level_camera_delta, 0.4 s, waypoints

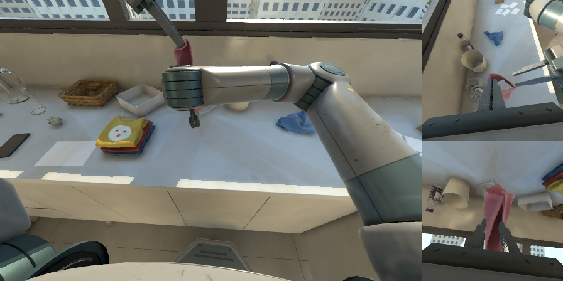R -71 243 488, -7 42 90, -100 0 -8, 37. L -108 126 570, 55 82 16, 7 15 -99, 3. Base. Head 6 47. Camera 516, 0 74 67, 100 0 0

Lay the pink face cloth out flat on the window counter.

R500501509 L500500500500500500501 B500500500
